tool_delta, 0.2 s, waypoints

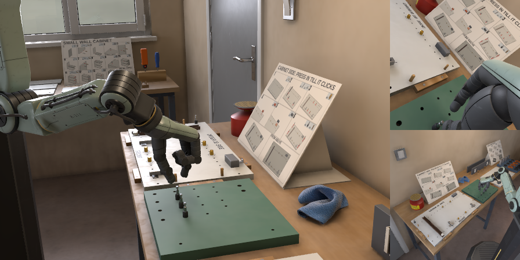R -56 389 961, 6 100 5, 79 -8 61, 7, tips 20 38 149, 21 75 150, 8 53 89, -13 48 79. Base. Camera 457, -1 28 96, 100 4 0

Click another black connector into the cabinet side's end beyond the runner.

R501498524500500500501t500500500i500500500m500500500r500500500 B500500500
